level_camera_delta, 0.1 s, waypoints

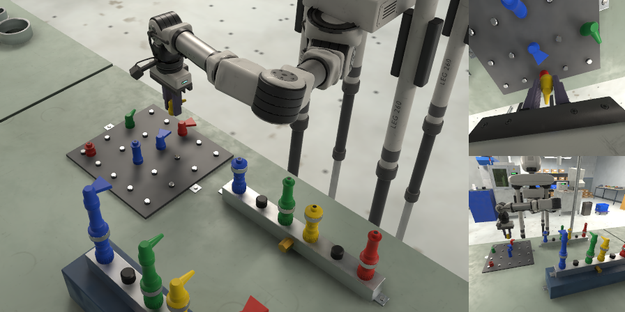R -154 880 1144, 0 100 -1, -67 1 74, 24. Base. Camera 966, 0 67 74, 100 0 0

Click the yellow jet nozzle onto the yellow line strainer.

R531485455500496499477 B500500500
